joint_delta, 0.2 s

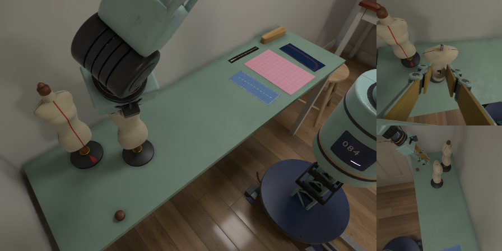R joints 23 38 102 -49 46 -61, 694 -485 381, -14 -54 -83, -97 26 0, 35. Torso joints 221. Camera 838 -38 858, -39 -47 -80, -77 64 0

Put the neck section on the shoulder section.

R510482482517524462489
